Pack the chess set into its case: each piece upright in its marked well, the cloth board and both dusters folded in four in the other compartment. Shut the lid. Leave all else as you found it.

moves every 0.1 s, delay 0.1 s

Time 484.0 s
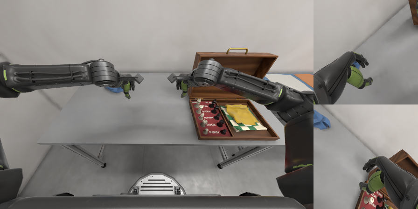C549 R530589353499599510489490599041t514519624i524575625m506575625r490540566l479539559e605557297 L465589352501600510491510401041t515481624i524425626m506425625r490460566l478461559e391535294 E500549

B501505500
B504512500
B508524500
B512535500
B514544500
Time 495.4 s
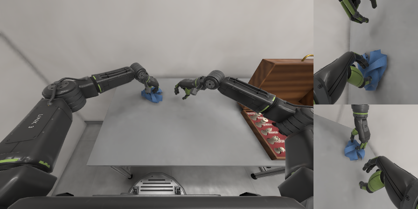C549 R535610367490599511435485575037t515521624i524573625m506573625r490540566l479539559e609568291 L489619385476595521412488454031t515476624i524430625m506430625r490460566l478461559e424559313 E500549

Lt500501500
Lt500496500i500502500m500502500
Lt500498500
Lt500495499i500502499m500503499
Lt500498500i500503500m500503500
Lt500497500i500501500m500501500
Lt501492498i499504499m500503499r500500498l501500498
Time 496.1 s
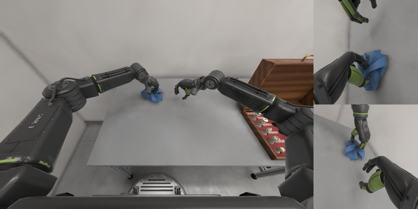C549 R535610367490599511435485575037t515521624i524573625m506573625r490540566l479539559e609568291 L489619385476595521412488454023t515472624i524433625m506434625r490460566l478461559e424559313 E500549

Lt500499500i500501500m500501500r500501500l501500500
Lt500495499i500503500m500504499r500500499l501500499
Lt499503501i500498501m500499501r500500501l500500501
Lt500496500i500502500m500502500r500499499l500500499
Lt500502501i500499500m500499501r500500501l500500501
Lt500495499i500504499m500503499r500500499l500500499
Lt500501500i501500500m500501500r500500501l500500501
Lt500495499i500502500m500503499r500500499l500500499
Lt500503501i500498501m500499501r500500501l501500501
Lt500496500i499502500m500502500r500500499l501500500
Lt501490497i499505498m500505498r500500497l500499498
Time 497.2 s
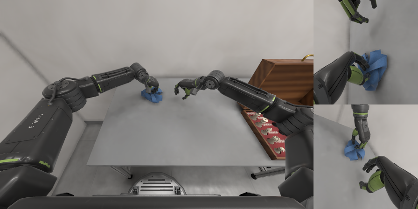C549 R535610367490599511435485575037t515521624i524573625m506573625r490540566l479539559e609568291 L489619385476595521412488454014t515465623i524436625m506438625r490460565l479461559e424559313 E500549

Lt501486495i499508498m499508497l501500497
Lt501490497r500500497l501500498
Lr500500497l501499498
Lt501493498i500504499m500503499l500500498
Lt501493497i500505499m500504499r500500497l500500498
Lt501492497m500505499l500500498
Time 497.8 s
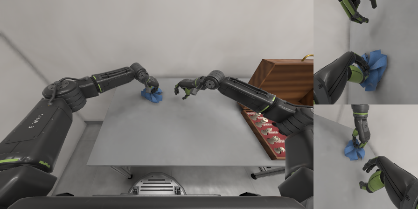C549 R535610367490599511435485575037t515521624i524573625m506573625r490540566l479539559e609568291 L489619385476595521412488454000t516457622i523442624m506443623r490460559l479460554e424559313 E500549

Li499506498r500499497l500499498
Lm500505498l500499498
Lt500491497m500505498
Lr500499499l500499499
Li499506498
Lt500490496r499498499
Lm500506497
hold
Li499507498
L499498499
L499495498
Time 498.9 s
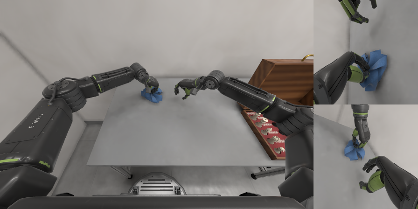C549 R535610367490599511435485575037t515521624i524573625m506573625r490540566l479539559e609568291 L489619385476595521412488454000t517457622i523442625m507444624r490457556l478458551e424559313 E500549

L498493498500499499500m499506498
L498490498500498498500
L498488497499498498500
L497487497499498498500e497492500
L497487497499498498500
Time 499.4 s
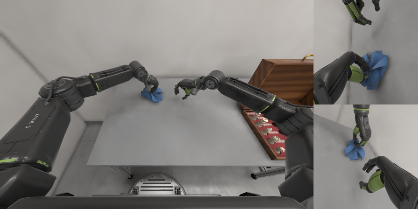C549 R535610367490599511435485575037t515521624i524573625m506573625r490540566l479539559e609568291 L488615384478596519413490452000t516457622i523442625m506444624r490457556l478458551e422557313 E500549

L498486497499498498500
L498487497499498498500
L498487498499498497500
L497487497499498497500
L497487497499498498500
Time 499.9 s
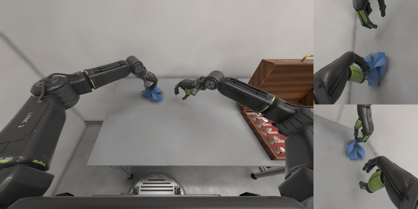C549 R535611367490599511435485575037t515521624i524573625m506573625r490540566l479539559e609568291 L487608383482597517415493449000t516457622i523442625m506444624r490457556l478458551e419554313 E500549

L498487497499498498500
L498486497499498498500
L498487497499498498500
L498489498499498498500
L498492498
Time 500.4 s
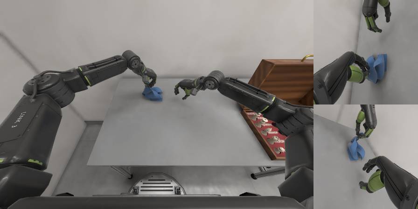C549 R535611367490599511435485575037t515521624i524573625m506573625r490540566l479539559e609568291 L487602382484598514416495446000t516457622i523442625m506444624r490457556l478458551e417552312 E500549

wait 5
L500499499
hold
L500499499
hold
hold
R500497498499501501500 L498494497500498499500
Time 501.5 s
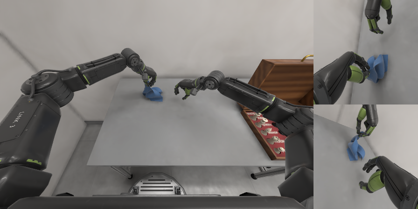C549 R535611367490599511435485575037t515521624i524573625m506573625r490540566l479539559e609568291 L486601382485598514417495445000t516457622i523442625m506444624r490457556l478458551e417552312 E500549

R501495497498503502500t500498500i500502500m500502500 L497488496500497499500
R503493496497504504500 L496481494500495498500
R504491495496505505500t500497500i500503500m500502500 L496476492499494497500e493487497
R504491495495506505500 L496474492499493497500e495485498
R504490495495506505500t500497500i500502500m500502500e505495497 L495474492499493498500e494486498
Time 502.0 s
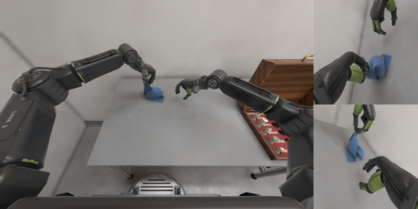C549 R536608366485599507441485580042t515519624i524576625m506575625r490540566l479539559e611567289 L485593379487598512421497439000t516457622i523442625m506444624r490457556l478458551e414546311 E500549

R504491494495506505500m500502500 L495475492499493498500e495488497
R504490495496506505500t500497500i500502500m500503500 L495475493499493498500e496487497
R505491495496506505500t500498500 L495475492499493498500
R505491495495506505500t500498500i500503500m500503500 L495474492499493497500
R504491494495506505500 L495474492499493497500
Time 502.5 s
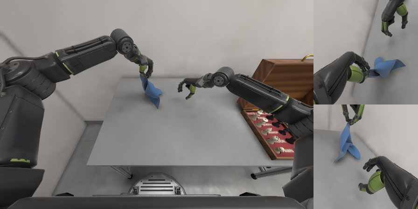C549 R538603363476597501452487587048t515515624i524578625m506579625r490540566l479539559e614565286 L483579376490599509430499429000t516457622i523442625m506444624r490457556l478458551e410540308 E500549

R504491494495506506500t500498500 L495475492499493498500
R503492494496506506500 L495476490499492498500
R501493495496505507500i500501500m500501500 L495476489500491497500
R500493495495504508500 L495476489501491497500
R499493495495504508500t500499500 L494476488501491498500t501489496
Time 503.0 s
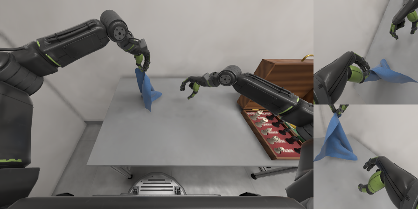C549 R539599361464593495463490592052t515513624i524580625m506581625r490540566l479539559e616564283 L481567371494600506441502419000t516457622i523442625m506444624r490457556l478458551e407534306 E500549

R499492495496504508500 L494477487501491498500
R499493494496504508500i500501500 L495476487501491497500e495485493
R499494494496504509500 L495476488501491497500i499508498m500506497
R499493495496504509500t500499500m500501500 L495476488501491498500
R499493495496504508500 L494477487500491498500i499508497
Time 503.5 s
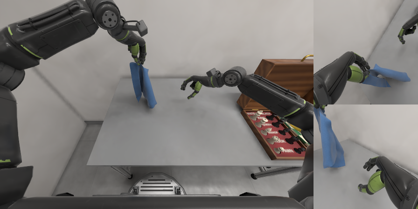C549 R539596358449586491471493595054t515512624i524581625m506581625r490540566l479539559e618565280 L478555365497600508456506410000t516457623i524442625m506444624r490457556l478458551e404527302 E500549

R499493495496504508500i500501500m500501500 L494477487500491498500t501488495m499507497
R499494494495504508500 L494477488501491497500
R499493494495504508500t500499500m500501500 L495477488501491497500
R499493494496504508500 L494477487501491498500
R499494495496504508500 L495477487501492498500
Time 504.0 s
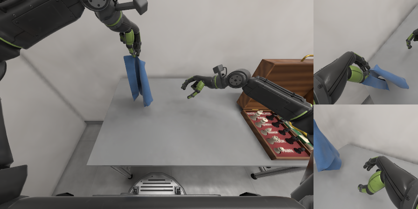C549 R538592356437576489479497598056t515511624i524582625m506582625r490540566l479539559e620565277 L476543359500600509472508404000t516457623i524443625m505445624r490457556l478458551e403521299 E500549

R499495496497503507500 L496481490501493498500
R499496497498502505500 L497487493500495499500
L498493496500497499500e500493496
R499498498 Le499496497
hold
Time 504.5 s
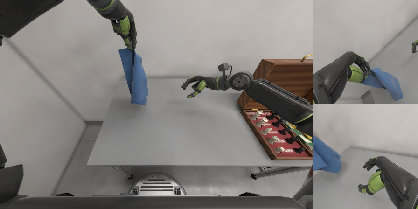C549 R538591354429570488484500599056t515511624i524582625m506583625r490540566l479539559e621566275 L474536356502599510482510402000t516457623i524443625m505445624r490457556l478458551e403517297 E500549

R499499499500500500500
hold
R499499499
hold
hold
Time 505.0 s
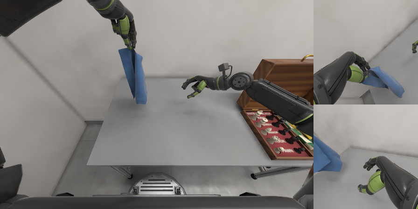C549 R538591354429570488484500599056t515511624i524582625m506583625r490540566l479539559e621566275 L474536356502600510482510402000t516457623i524443625m505445624r490457556l478458551e403517297 E500549

hold
hold
hold
hold
hold
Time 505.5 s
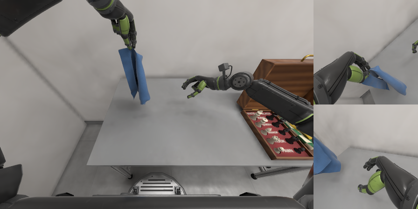C549 R538591354429570488484500599056t515511624i524582625m506583625r490540566l479539559e621566275 L474536356502600510482510402000t516457623i524443625m505445624r490457556l478458551e403517297 E500549

hold
hold
hold
hold
hold
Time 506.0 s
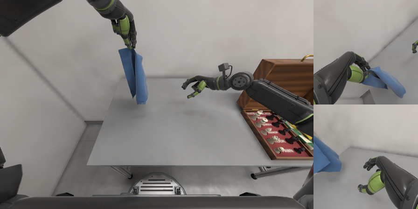C549 R538591354429570488484500599056t515511624i524582625m506583625r490540566l479539559e621566275 L474536356502600510482510402000t516457623i524443625m505445624r490457556l478458551e403517297 E500549

hold
hold
hold
hold
hold
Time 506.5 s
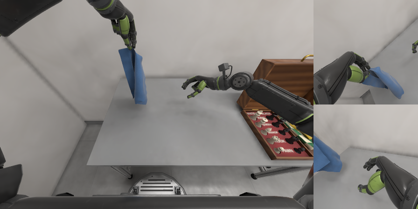C549 R538591354429570488484500599056t515511624i524582625m506583625r490540566l479539559e621566275 L474536356502599510482510402000t516457623i524443625m505445624r490457556l478458551e403517297 E500549

hold
hold
hold
hold
hold
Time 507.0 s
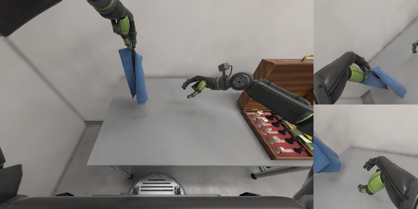C549 R538591354429570488484500599056t515511624i524582625m506583625r490540566l479539559e621566275 L474536356502599510482510402000t516457623i524443625m505445624r490457556l478458551e403517297 E500549

hold
hold
hold
hold
hold
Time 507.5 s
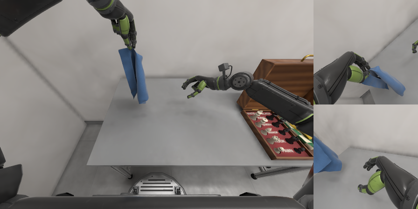C549 R538591354429570488484500599056t515511624i524582625m506583625r490540566l479539559e621566275 L474536356502599510482510402000t516457623i524443625m505445624r490457556l478458551e403517297 E500549

hold
hold
hold
hold
hold
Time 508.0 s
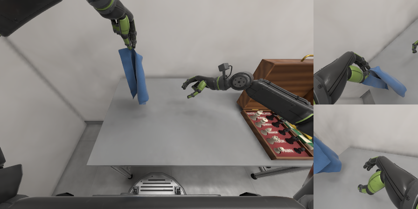C549 R538591354429570488484500599056t515511624i524582625m506583625r490540566l479539559e621566275 L474536356502599510482510402000t516457623i524443625m505445624r490457556l478458551e403517297 E500549

hold
hold
hold
hold
hold
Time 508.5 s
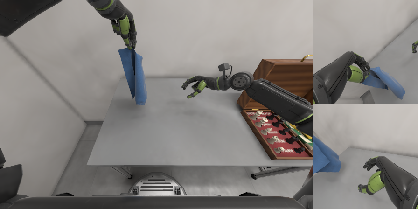C549 R538591354429570488484500599056t515511624i524582625m506583625r490540566l479539559e621566275 L474536356502599510482510402000t516457623i524443625m505445624r490457556l478458551e403517297 E500549

L499499499500503500500
L499498499500505500500
L499499499500508500500
L500499498500511501500
L499499499500512501500
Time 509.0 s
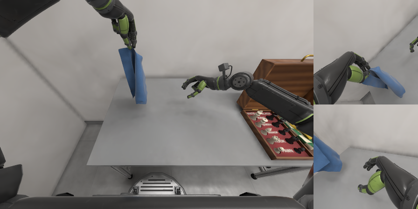C549 R538591354429570488484500599056t515511624i524582625m506583625r490540566l479539559e621566275 L475536356503600509473510404000t516457623i524443625m505445624r490457556l478458551e402519297 E500549

L499499499500512500500
L499499499499511500500
L500499499500511500500
L501499499500512500500
L500499499500512500500t500489496
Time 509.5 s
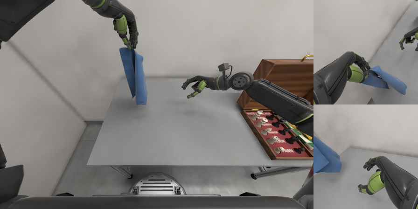C549 R538591354429570488484500599056t515511624i524582625m506583625r490540566l479539559e621566275 L475536356504600509453509412000t516455622i524444625m505448623r490457556l478458551e400522297 E500549

L499499499500512500500
L499499499499511500500
L500499499499511501500
L500499499500512501500
L500500499500512500500t499504503i500501501m501500502r501503510l501503509
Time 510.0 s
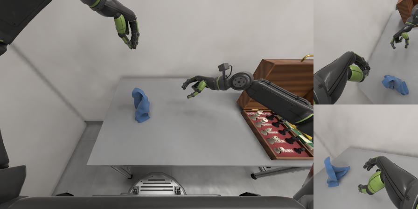C549 R538591354429570488484500599056t515511624i524582625m506583625r490540566l479539559e621566275 L475535356504600507435508425000t516453621i524445624m505449623r490457556l478458551e400525299 E500549

L500500499500511500500
L500499499500512500500i500503501m501502502
L500499499499512500500i500505500
L500499499499511500500t499498499i499502499m500501499l500500499
Lt499496499i499502499m500502499r500499498l500500498e502499501
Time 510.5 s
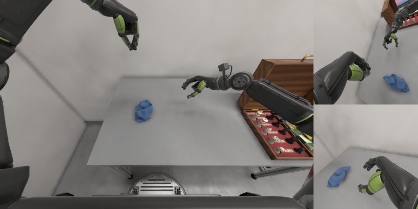C549 R538591354429570488484500599056t515511624i524582625m506583625r490540566l479539559e621566275 L476536356506600505420508441000t516457624i524447626m506449626r491460566l479461560e402528301 E500549

L499499498500502500500i499502499m500502499r500500497l500500497
Lt499496499
Lr499500498l501499498
L499500499
L500506501500501500500t499498499i500502499m500501499
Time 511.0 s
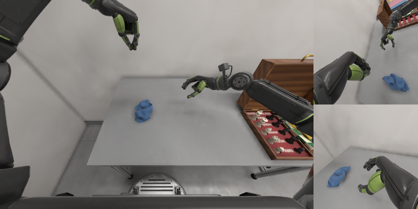C549 R538591354429570488484500599056t515511624i524582625m506583625r490540566l479539559e621566275 L476536356506600505418507444000t516456624i524446626m507449625r490460562l479461556e401527301 E500549

L501515502500503500500t499502500i500500499m500498500r500500502l500500502
L502527505500506501500t499510500i500494500m500491500l500501503
L502537507500508501500t499506500i500498500m500496500r500500502
L503541508499508501500t499512500i500491500m500489500r500500502l500500502
L502541508499508501500t500504500i500497500m500496500r500500502
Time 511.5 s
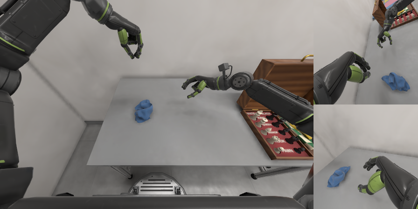C549 R538591354429570488484500599056t515511624i524582625m506583625r490540566l479539559e621566275 L477549358505600504413506452005t515463624i524443625m507443625r490460565l479461559e401536303 E500549

L503542507500509501500t500511500i500490500m500490500e502520505
L503542507500509501500t500504500i500497500m500497500e502519504
L503541508500508501500t500510500i500490500m500490500
L503541508500508501500t500503500i500497500m500497500
L503543508499509501500t500510500i500490500m500491500
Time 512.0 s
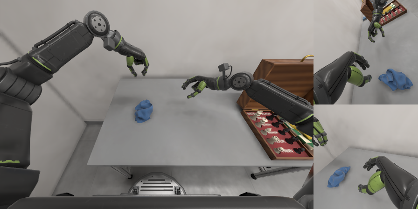C549 R538591354429570488484500599056t515511624i524582625m506583625r490540566l479539559e621566275 L479572363503600502406504466029t515475624i524431625m507431625r490460566l478461560e403548306 E500549

L503542507499509501500t500503500i500497500m500498500
L503541507500508501500t500510500i500491500m500490500
L503541508500508501500t500503500i500498500m500497500
L502541508500509501500t500510500i500491500m500490500e515518506
L502541508500509501500t500503500i500498500m500498500e516515506
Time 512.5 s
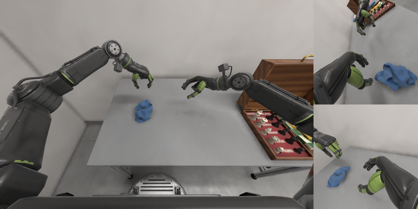C549 R538591354429570488484500599056t515511624i524582625m506583625r490540566l479539559e621566275 L481595368502600500402502482047t515484624i524423625m507422625r490460566l478461560e410559309 E500549

L502534506500507501500t500508500i500492500m500493500
L502525504500505501500
L501513502
L500504500
hold
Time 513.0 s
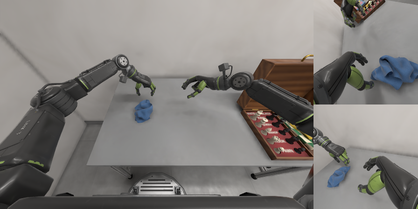C549 R538591354429570488484500599056t515511624i524582625m506583625r490540566l479539559e621566275 L482609370500600500400500491064t515493624i524414626m507414625r490460566l478461560e415563310 E500549

hold
hold
L499505500500503500500t500499500i500501500
L499513501500506500500t500498500i499500500
L500521502500509500500t501492500i499503500m499503499r500500499l500500499
L500525503500511500500t500497500i500503500m500503500r501500500l501500500
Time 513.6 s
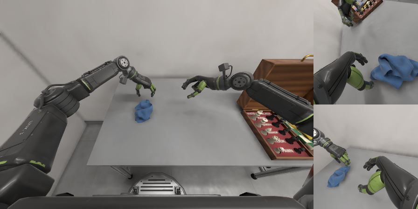C549 R538591354429570488484500599056t515511624i524582625m506583625r490540566l479539559e621566275 L482613371500600500400500497062t515491624i523414626m507414625r490460566l478461560e418566311 E500549

L500524501500509500500t500493500i500504500m500504500r500500499l501500499
L500519500501505500500t500502500i500501500m500501500r500500501l501500500
L499516500
L499514500500501500500l500500501
L499511499500501500500
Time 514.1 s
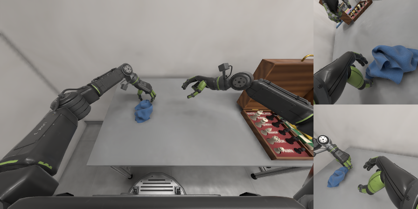C549 R538591354429570488484500599056t515511624i524582625m506583625r490540566l479539559e621566275 L482625372500600500400500508056t515489624i523417626m506417625r490460566l479461559e424571312 E500549

L499508499500501500500
hold
hold
Lt500499500r500500499
Lt500493500i500503500m500503500l500500499
Lt501485498i500507499m500507499r500500497l500500497
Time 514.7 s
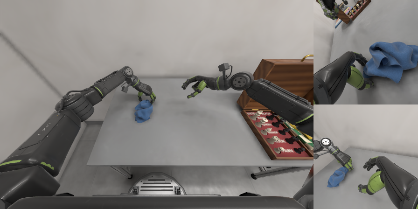C549 R538591354429570488484500599056t515511624i524582625m506583625r490540566l479539559e621566275 L482628372500600500400500509057t515489624i523417625m506417625r490460566l479461560e425572312 E500549

Lt501478496i499512499m500511498r500500497
Lt501485498i500510499r500500497l501500497
L499500499t499509502i501499501m500498502r500500502l500500502
Lt499515503i501494501m500495502r500500502l500500502
Li501493501r500500502
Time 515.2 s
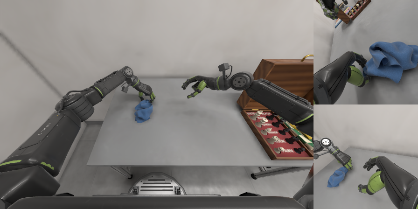C549 R538591354429570488484500599056t515511624i524582625m506583625r490540566l479539559e621566275 L482628372500600500400500509035t515476624i523427625m506425625r490460564l479461558e425572312 E500549

Lt500507500i500494500m500497500r500500501l500500501
Lt500505500i500496500
Lt500499500i500499500m500501500
Lt500492500i500504500m500503500
Lt501483498i499508500m500507499r500500498l501500498
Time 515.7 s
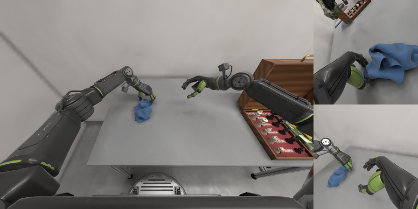C549 R538591354429570488484500599056t515511624i524582625m506583625r490540566l479539559e621566275 L482628372500600500400500509047t515483624i524421625m506423625r490460566l478461559e425572312 E500549

Lt502476495i499512499m500510498r500500497
Lt501484496r500500497l501500497
Lt499511502i501500500m500498501r500500502l500500502
Li501496501r500500502l500500502
Lt499515503i501495501
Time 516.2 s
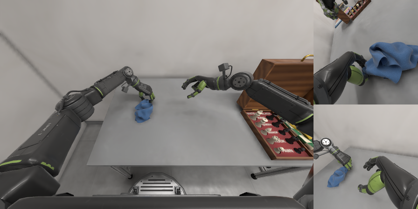C549 R537591354429570488484500599056t515511624i524582625m506583625r490540566l479539559e621566275 L482628372500600500400500509023t515469622i523431625m506430624r490460565l479461558e425572312 E500549

Lt500510502r500500501l500500501
Lt500503501i499500500
Lt501496500i499503500m500502500l500500499
Lt500497500i500505500m500504500l501500500
Li500505500m500504500l500500501
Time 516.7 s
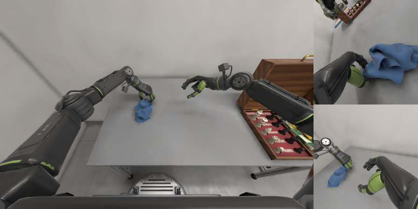C549 R538591354429570488484500599056t515511624i524582625m506583625r490540566l479539559e621566275 L482628373500600500400500509030t515475624i523430625m506430625r490460566l479461559e425572312 E500549

Lt501493499i500503499m500503499r500500499l500500499
Lt501500500i500501500m500499500r499500500l499500500
Lt501494499i500503500m500503500r500499499l500500499
Lt501489497i500506499m500506499r500500497l501500498
Lt502483495i499509497m500509497
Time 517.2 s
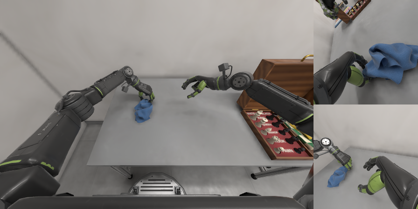C549 R538591354429570488484500599056t515511624i524582625m506583625r490540566l479539559e621566275 L482628373500600500400500509018t515468623i523436625m506435624r490460564l479461558e425572312 E500549

Lt502482494i499510497m499509497r500500497l501499497
Lt501489496r500500497
Lt501493498i499505499m500504499r500500497l500500498
Lt501492498i499506499m500505499r500500497l500500498
Lt501490497i499507499m500506499l500500498
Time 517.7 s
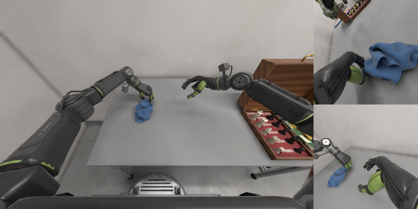C549 R538591354429570488484500599056t515511624i524582625m506583625r490540566l479539559e621566275 L482628372500600500400500509000t516456620i523442624m506442622r490460560l479460554e425572312 E500549

Lt501489496i499509498m500507498r500499497l500499498
Lt501487495i499510497m500507497l500499498
Lt501486494i499510496m500508497
Li499511496r499499499l500499499
Lt501485494l500499499
Lm499508496r500498499
Lt501484493m499509496
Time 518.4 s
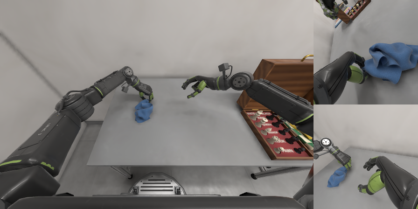C549 R538591354429570488484500599056t515511624i524582625m506583625r490540566l479539559e621566275 L482628372500600500400500509000t517456621i524443625m506445624r490457556l478458551e425572312 E500549

Li497511496
hold
Li497512496
hold
L498497499t501483493
L497493499
L497487499i498512495m499509496
L496483499i498513495
L495482499t502482492
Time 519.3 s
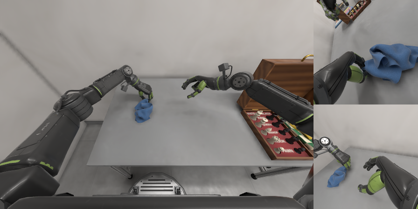C549 R537591354429570488484500599056t515511624i524582625m506583625r490540566l479539559e621566275 L481624372500600500400500509000t516456622i523444625m505445624r490457556l478458551e424570312 E500549

L495483498m500509495e494488501
L494483498e494489501
L492483499
L492483498
L493483498
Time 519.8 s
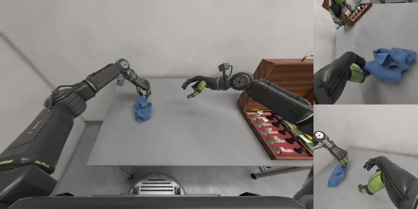C549 R538590354429570488484500599056t515511624i524582625m506583625r490540566l479539559e621566275 L478616372500600500400500509000t517456622i524444625m505446624r490457556l478458551e420565312 E500549

L492484498
L492483498
L492483499
L492484499
L493487498
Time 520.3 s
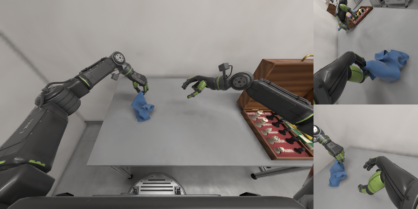C549 R538590354429570488484500599056t515511624i524582625m506583625r490540566l479539559e621566275 L474607372500600500400500509000t517456622i524444625m505446624r490457556l478458551e417562311 E500549

L495490498
hold
hold
L500499499
hold
hold
